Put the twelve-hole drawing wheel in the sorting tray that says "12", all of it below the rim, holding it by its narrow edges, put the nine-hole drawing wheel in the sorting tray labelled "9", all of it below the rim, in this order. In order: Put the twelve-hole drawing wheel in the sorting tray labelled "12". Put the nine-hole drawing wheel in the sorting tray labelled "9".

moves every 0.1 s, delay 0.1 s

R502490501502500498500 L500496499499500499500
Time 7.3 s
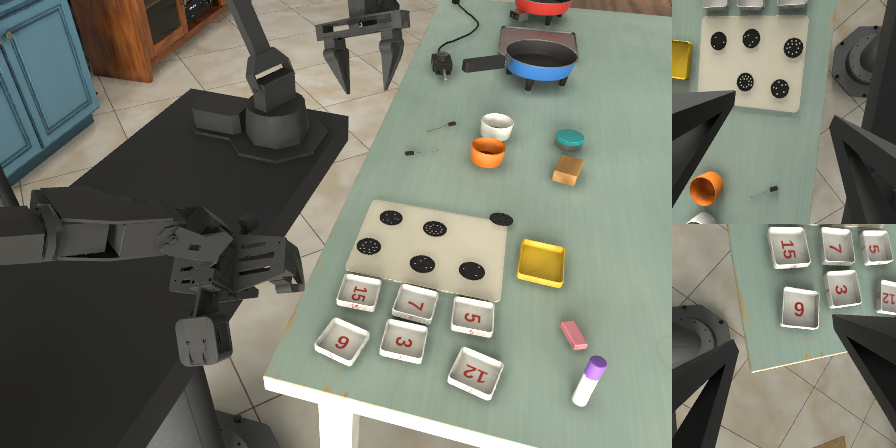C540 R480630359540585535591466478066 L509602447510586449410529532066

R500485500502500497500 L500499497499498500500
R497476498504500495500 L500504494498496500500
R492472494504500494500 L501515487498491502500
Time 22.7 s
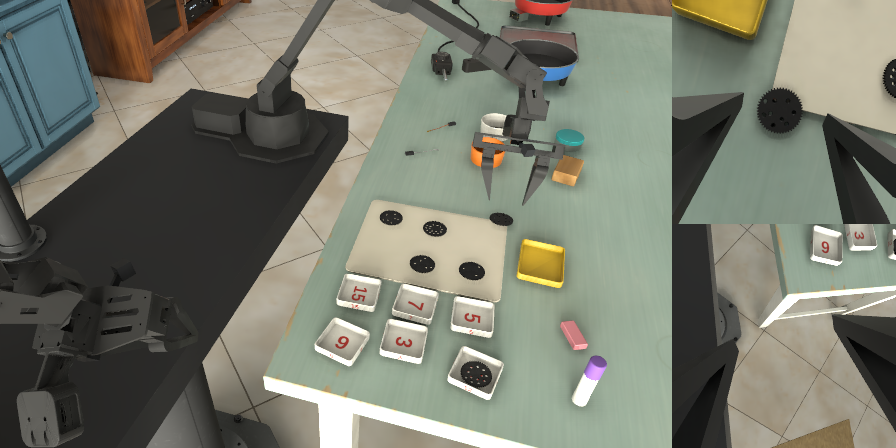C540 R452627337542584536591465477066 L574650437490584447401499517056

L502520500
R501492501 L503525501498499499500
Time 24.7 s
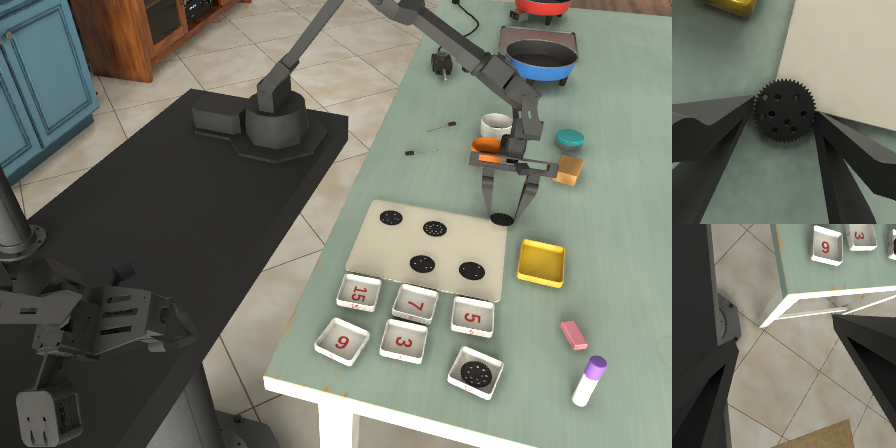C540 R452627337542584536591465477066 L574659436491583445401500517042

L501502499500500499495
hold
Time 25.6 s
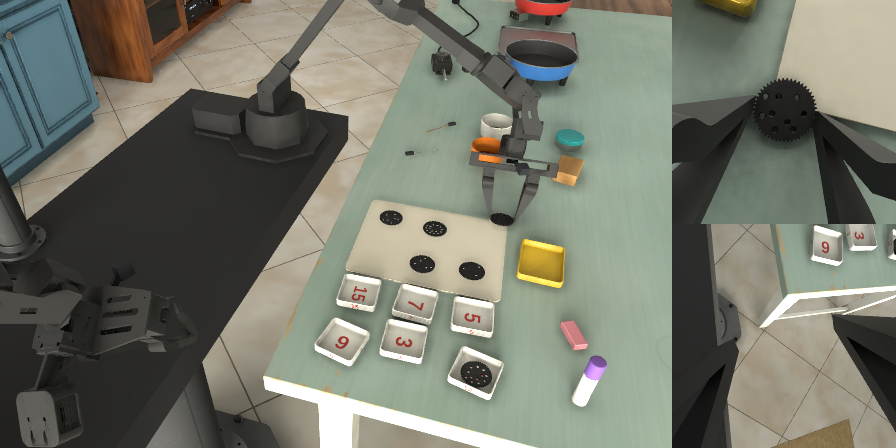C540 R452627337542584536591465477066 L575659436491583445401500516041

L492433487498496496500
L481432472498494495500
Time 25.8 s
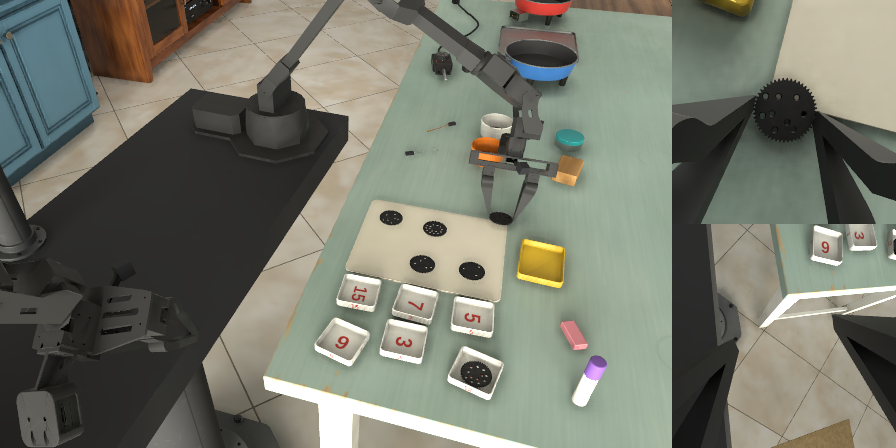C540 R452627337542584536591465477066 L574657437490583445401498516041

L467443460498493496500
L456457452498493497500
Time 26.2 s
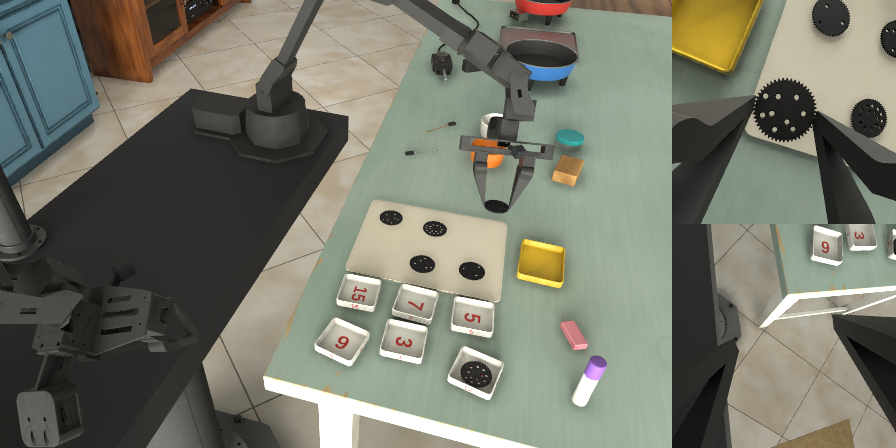C540 R452627337542584536591465477066 L566645427494583445400498508041

L447474450498493497500
L447477450498494498500
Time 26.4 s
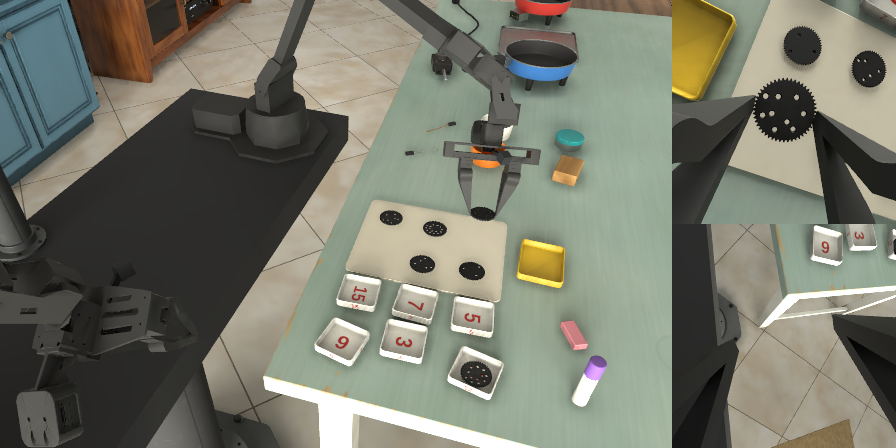C540 R452627337542584536591465477066 L558643420495583445400497503041

L448479449498494498500
L448480448498494498500
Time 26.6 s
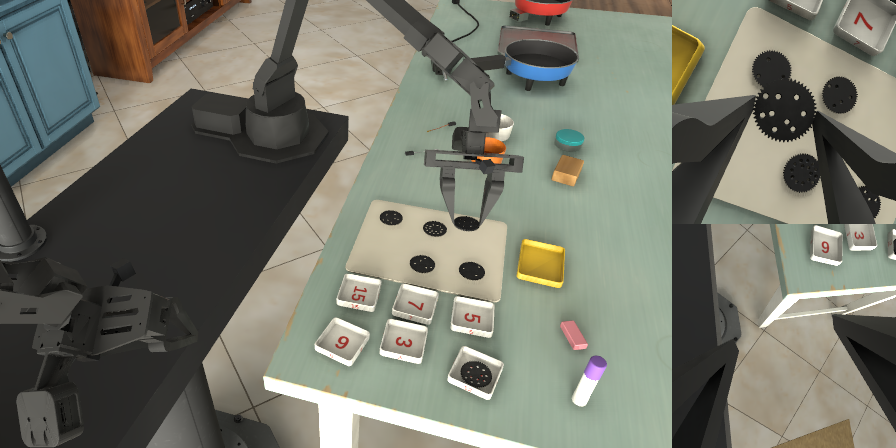C540 R452627337542584536591465477066 L549643412497584445400496499041

L448481447498494498500
L448485445499494499500
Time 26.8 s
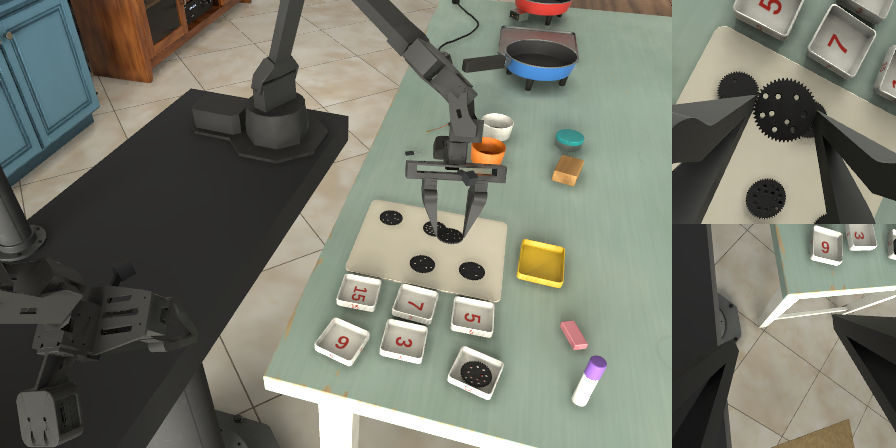C540 R452627337542584536591465477066 L541643404498584446400495495041

L448489444499494500500
L449491443499495500500
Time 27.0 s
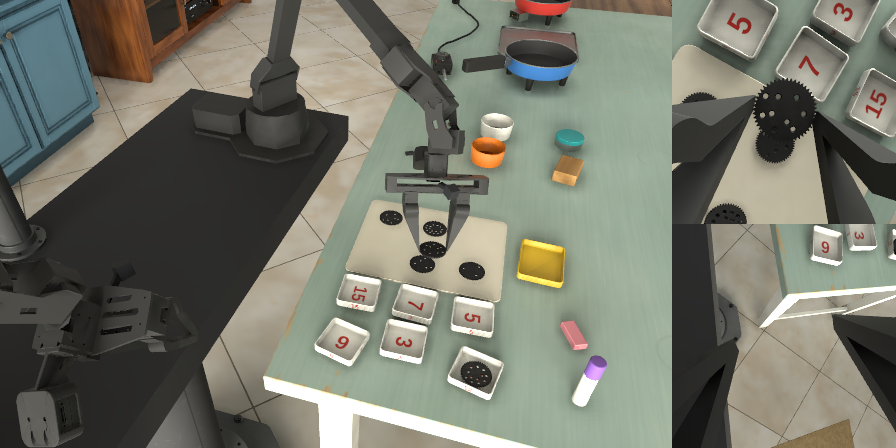C540 R452627337542584536591465477066 L533643397499585447401493491041

L450496442499495500500
L450503444499495500500
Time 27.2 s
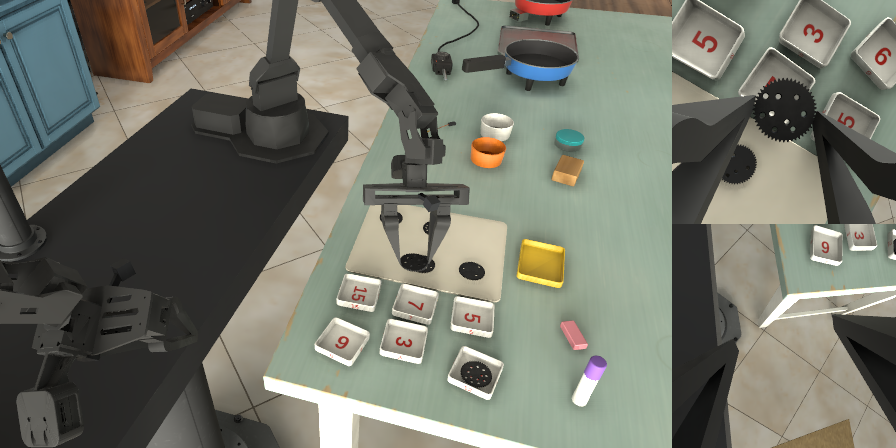C540 R452627337542584536591465477066 L525642389501585447401492487041

L450506446499495500500
L453510450499495500500
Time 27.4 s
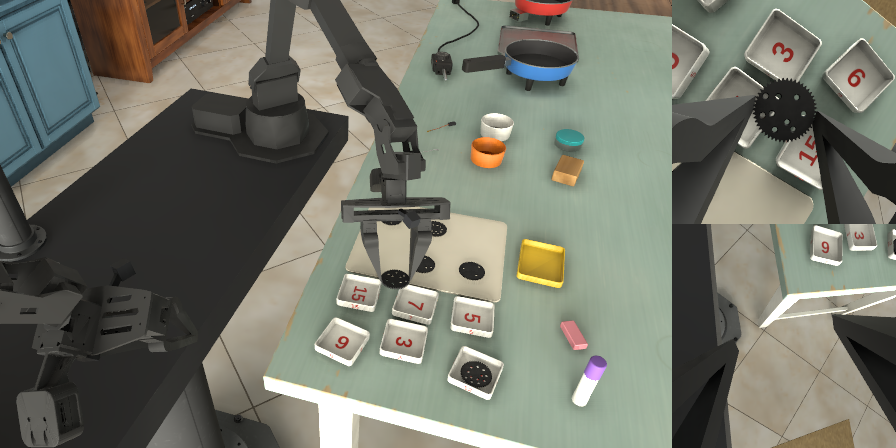C540 R452627337542584536591465477066 L517643381501585448402491483041

L459512456499496500500
L469511466499497499500
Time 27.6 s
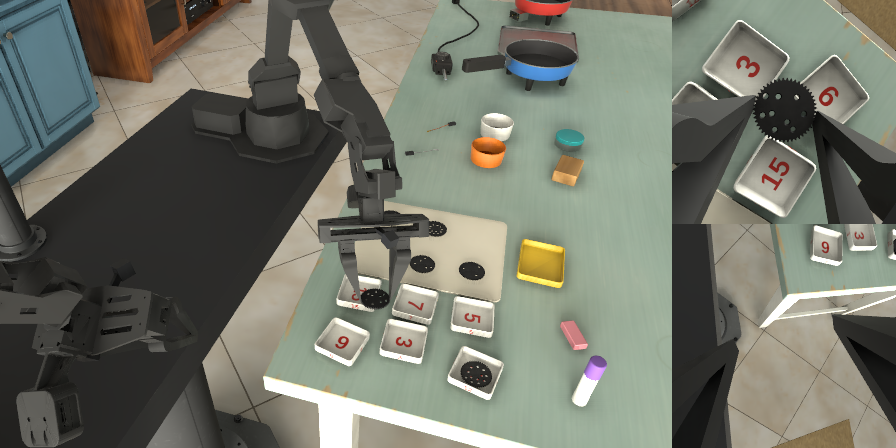C540 R452627337542584536591465477066 L510646373503586449403491479041

L480508476
L490502485
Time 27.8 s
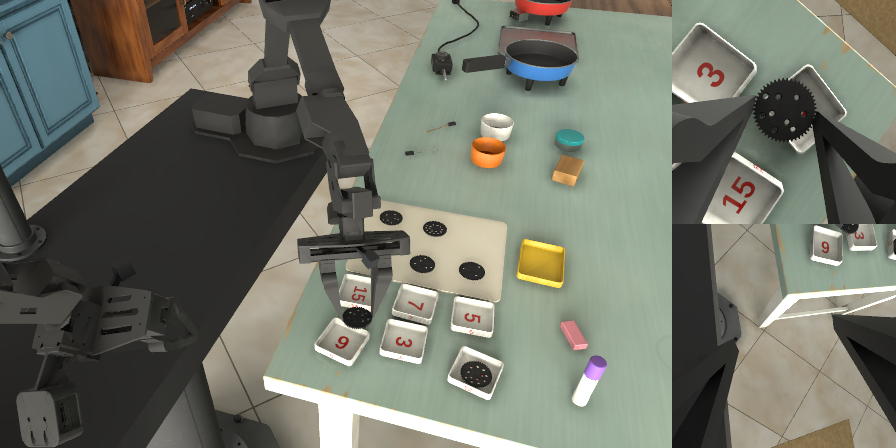C540 R452627337542584536591465477066 L504649368503586449403490477041

L496497490498500499500
hold
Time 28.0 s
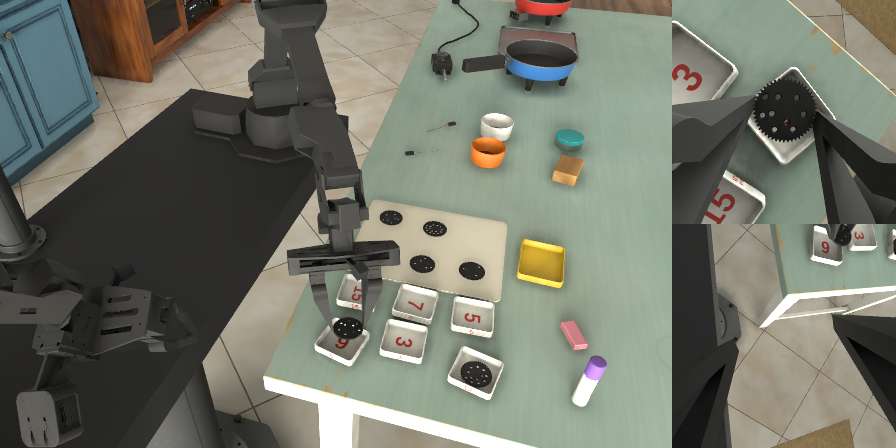C540 R452627337542584536591465477066 L501651366504586450403491477041

hold
L498497494500500500500
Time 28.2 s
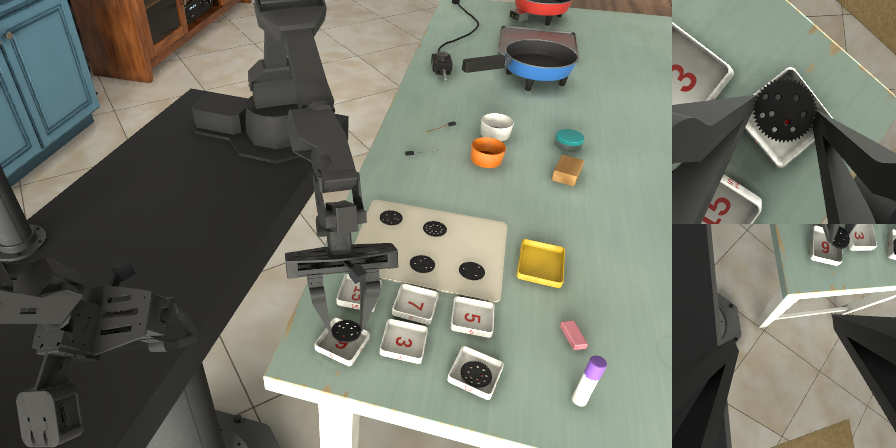C540 R452627337542584536591465477066 L501652366504586450403491477041

L495502495502500500500
L494508494503501500500
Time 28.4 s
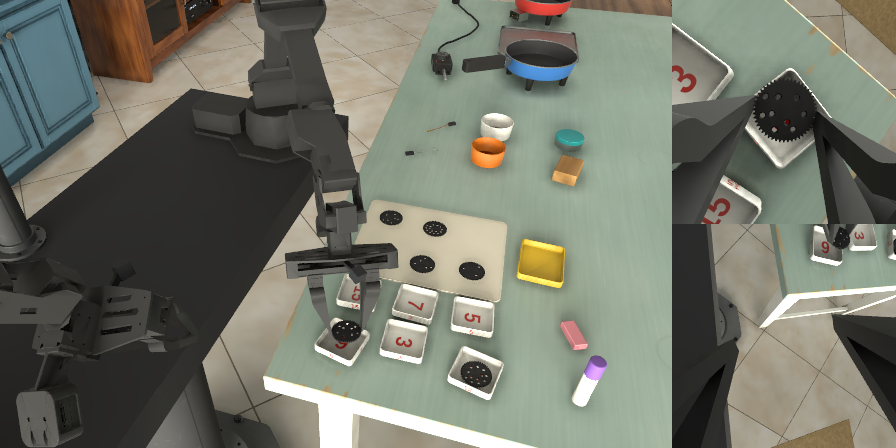C540 R452627337542584536591465477066 L501652366504587450403491476041

L495511494503501500500
L498509494
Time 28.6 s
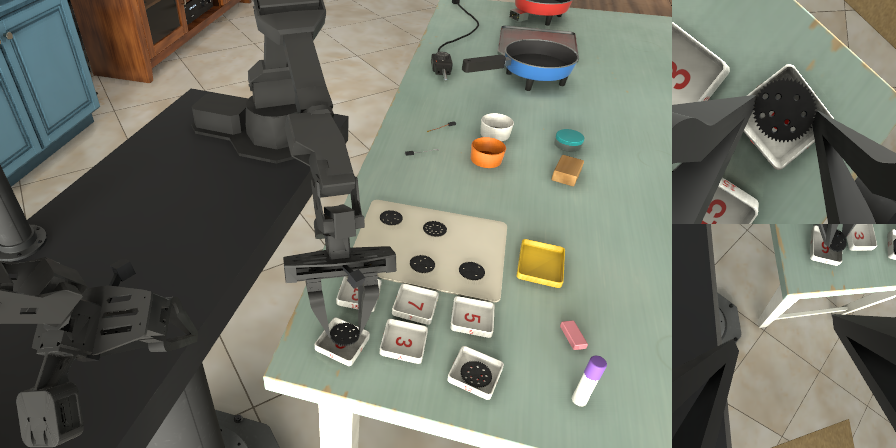C540 R452627337542584536591465477066 L500654366504588452403491476041

L499506494
L500501494
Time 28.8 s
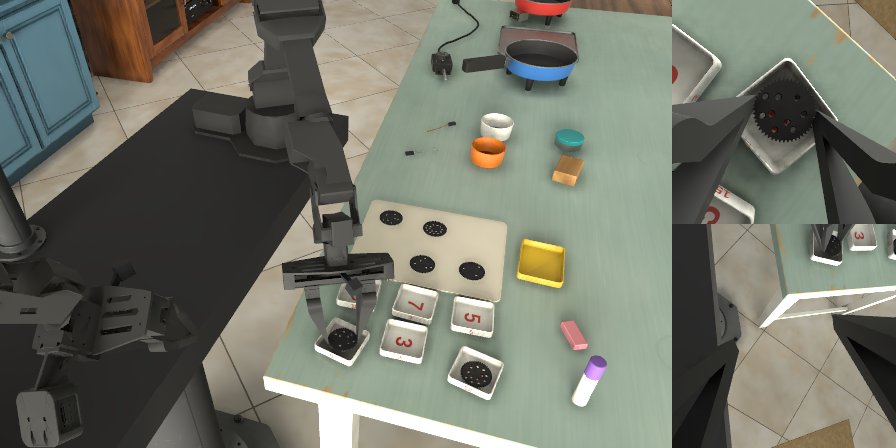C540 R452627337542584536591465477066 L499657365503589454403491477041

hold
hold
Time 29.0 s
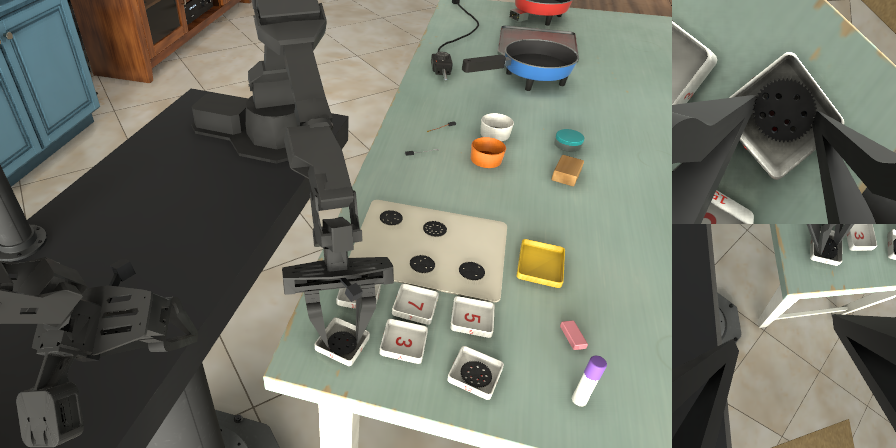C540 R452627337542584536591465477066 L499659366503589455403491476041

hold
L500493494498500499510
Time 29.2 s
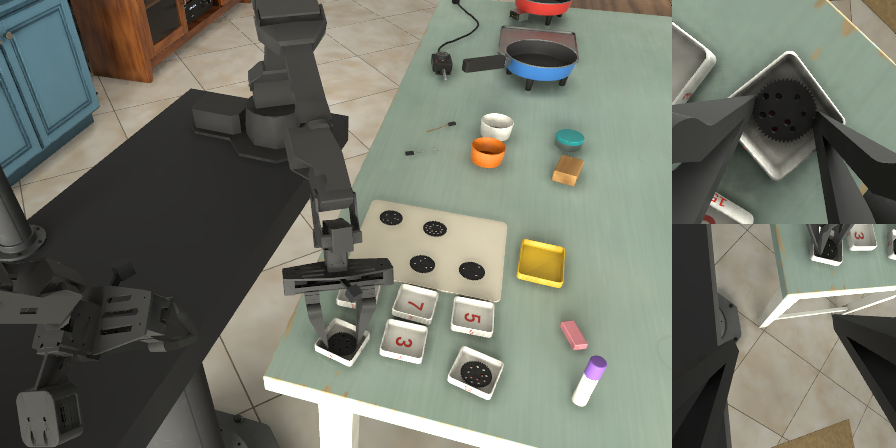C540 R452627337542584536591465477066 L499659366503589455403491476041

L500493494498500499503
hold
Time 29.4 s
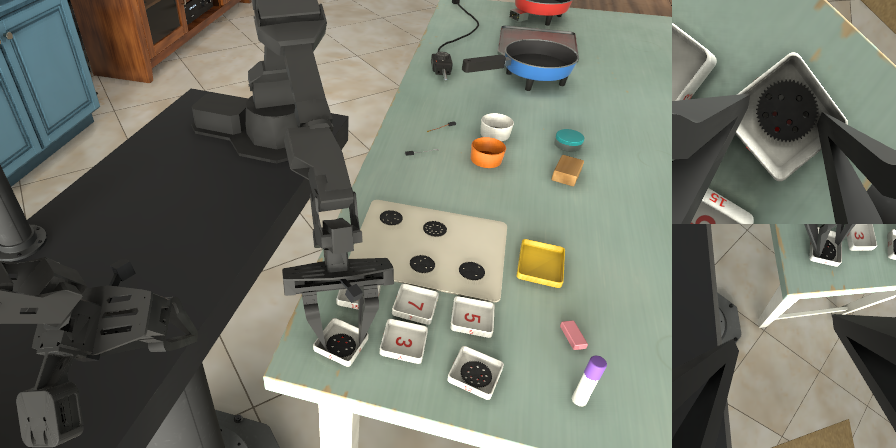C540 R452627337542584536591465477066 L499658365503589455403492476048

hold
hold
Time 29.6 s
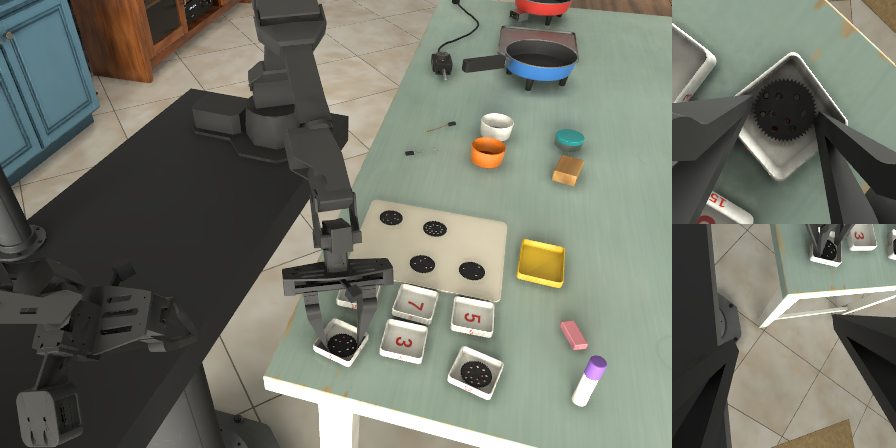C540 R452627337542584536591465477066 L499659365503589455403492476044

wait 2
L501479494496500499500
L501465494495500499500
L501455495
L501444496
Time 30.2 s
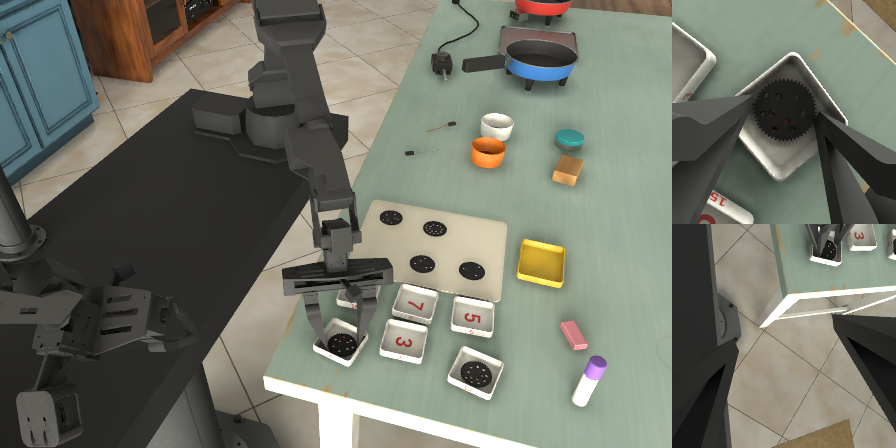C540 R452627337542584536591465477066 L499658366503590456403492476044

L499432500
L496425507493501499513
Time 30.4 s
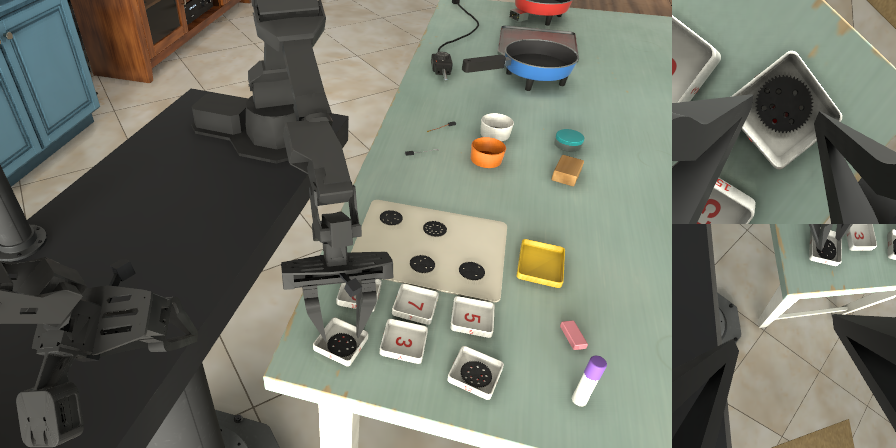C540 R452627337542584536591465477066 L499655367503590457403492477044

L492420516
L490422526495501499520
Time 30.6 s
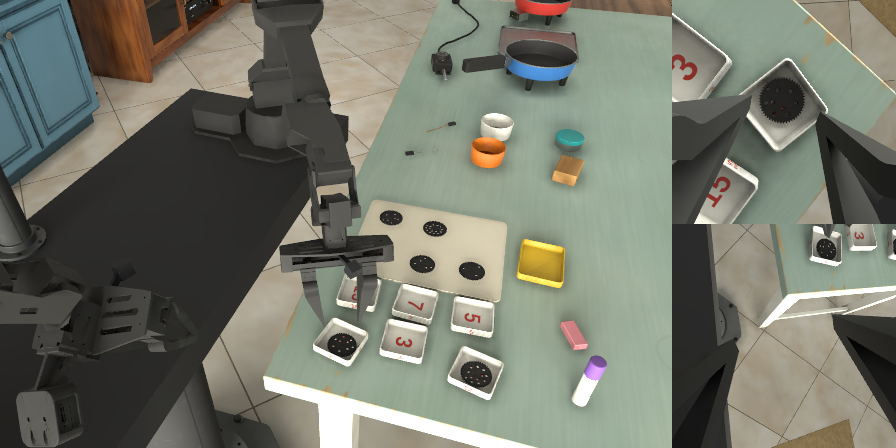C540 R452627337542584536591465477066 L498647368502590456403491477056

L490427530
L491435530
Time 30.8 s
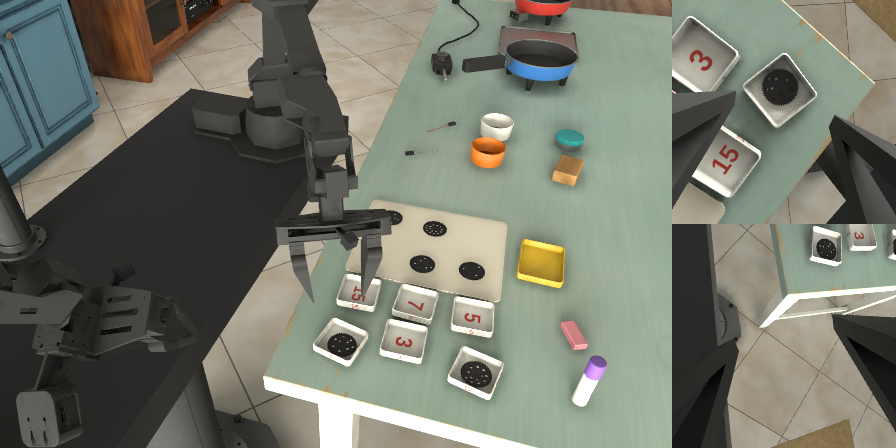C540 R452627337542584536591465477066 L497638372502589455403491477066

L492447524
L494459518
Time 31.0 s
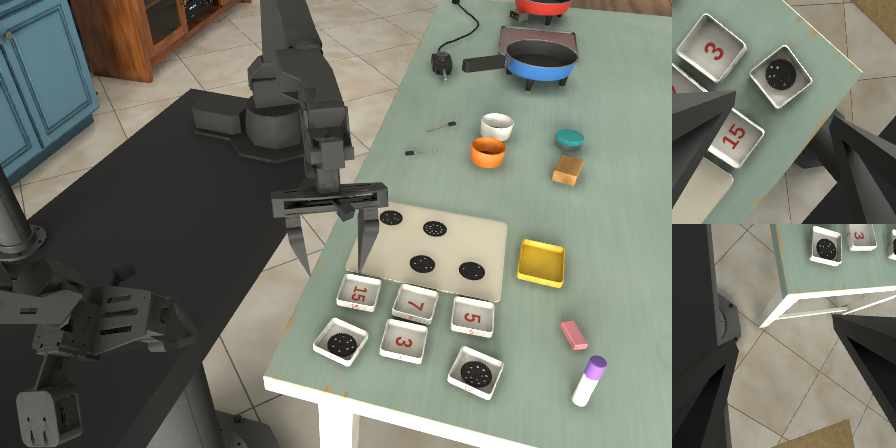C540 R452627337542584536591465477066 L496631376502589455403491478066

L496469511
hold
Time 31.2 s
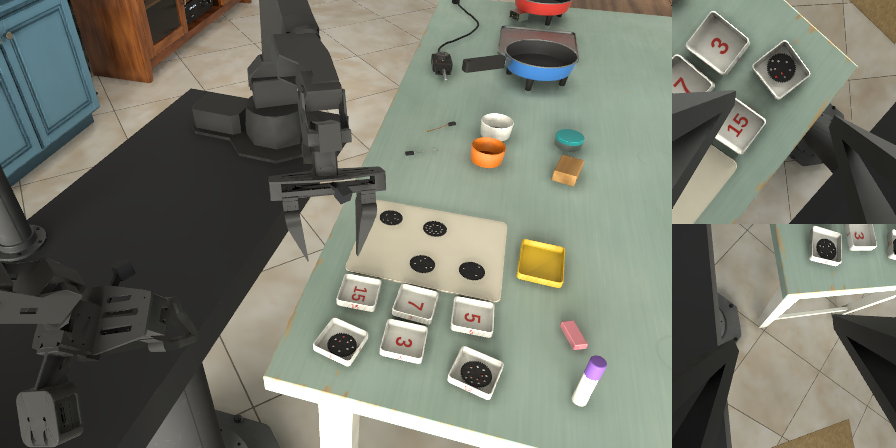C540 R452627337542584536591465477066 L495628379502589455403491478066

hold
hold
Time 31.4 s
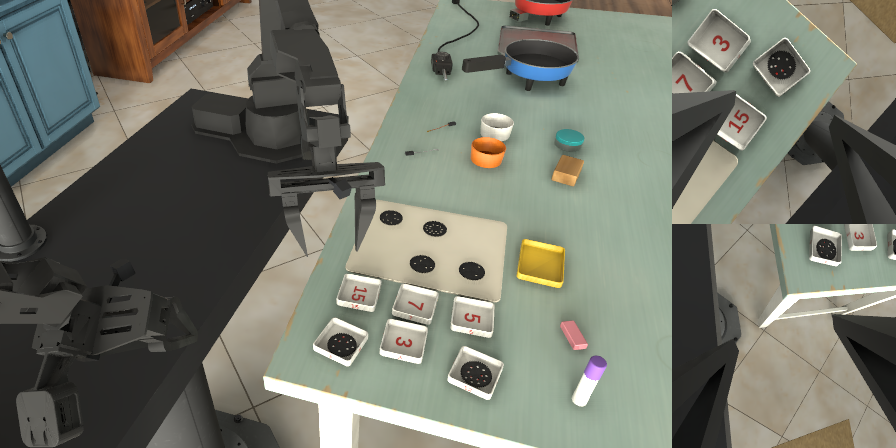C540 R452627337542584536591465477066 L495627380502589455403491478066

L499479501
hold
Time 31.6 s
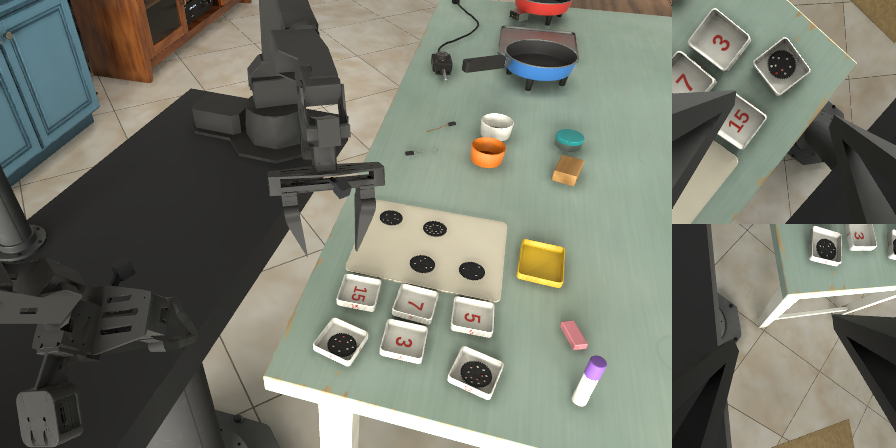C540 R452627337542584536591465477066 L495627380502589455403491478066

hold
hold
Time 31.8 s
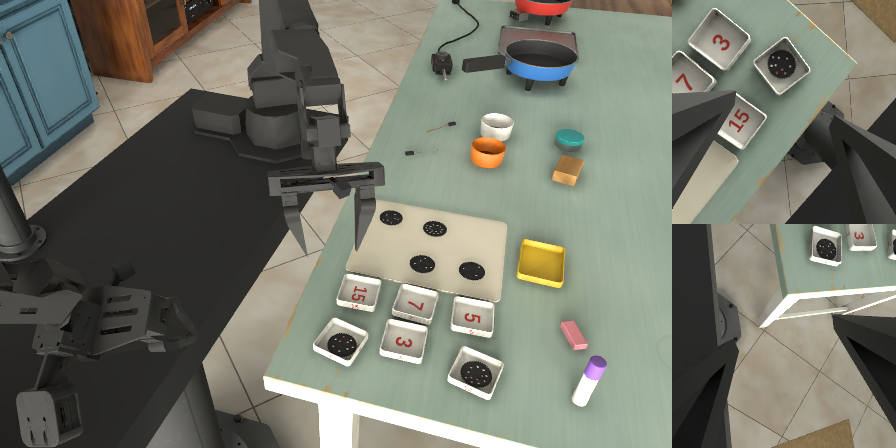C540 R452627337542584536591465477066 L495627380502589455403491478066

hold
hold
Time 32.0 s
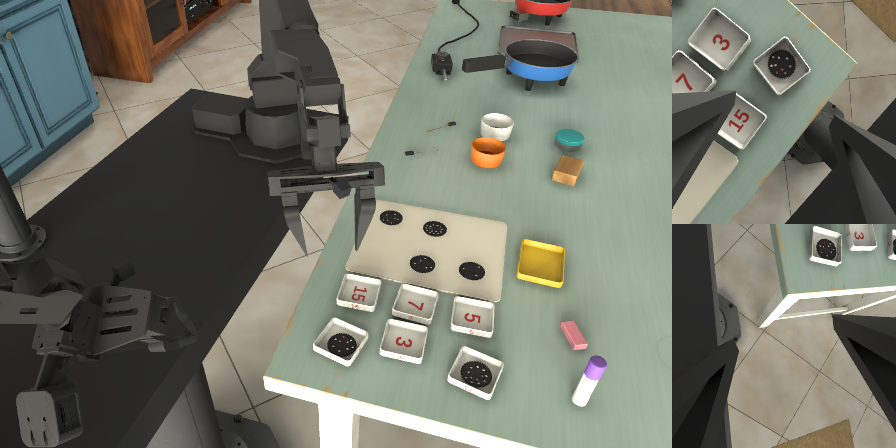C540 R452627337542584536591465477066 L495627380502589455403491478066

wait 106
L500480499496500499500
hold
hold
hold
hold
hold
hold
hold
hold
hold
hold
hold
hold
hold
hold
L500480499
done
